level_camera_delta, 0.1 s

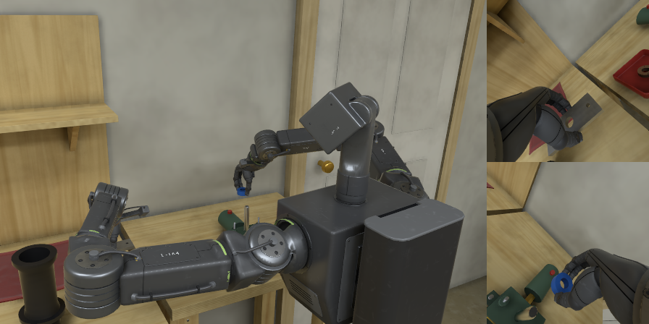R 18 597 1367, -1 100 1, -54 -1 84, 27, tips 13 18 105, 20 58 105, 5 57 105, -8 35 48, -18 34 44. L -316 625 1040, 0 100 0, 47 0 -88, 34, tips 13 -15 104, 20 -62 105, 6 -62 105, -9 -36 47, -18 -35 43. Base. Camera 777, 1 35 94, 100 -3 0

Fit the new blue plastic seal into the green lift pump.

R514527455500509499485t502524493i498487496m500490496r500500500l500501499 L500499500500500500485t502470490i499516496m499516495r500500500l500500500 B500500500
